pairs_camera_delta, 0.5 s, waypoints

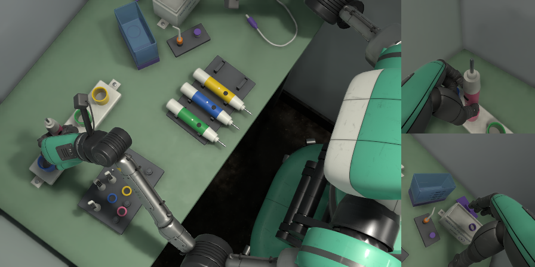R 14 -312 1222, -1 26 97, -91 -41 10, 96, tips 15 -12 123, 21 106 124, 4 106 125, -13 107 122, -28 104 102. L -317 -2 1227, -24 -29 93, 91 -39 11, 12, tips 15 -28 124, 15 -65 125, 7 -45 63, -10 -43 56, -22 -42 51. Base. Camera 1309, 2 -26 -97

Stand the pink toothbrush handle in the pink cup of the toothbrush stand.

R: position x=+0 y=-1 z=+1 rotation rx=+0.0 ry=-0.1 rz=+0.1 | L: position x=+0 y=+6 z=+21 rotation rx=+0.0 ry=-0.1 rz=+0.0 grip=-12 thumb thumb_x=+2 thumb_y=-14 thumb_z=-3 index index_x=+2 index_y=+14 index_z=-4 middle middle_x=+0 middle_y=+0 middle_z=+0 ring ring_x=+0 ring_y=+0 ring_z=+0 little little_x=+0 little_y=+0 little_z=+0 | base forward=+1 left=+0 turn_left=+0.0
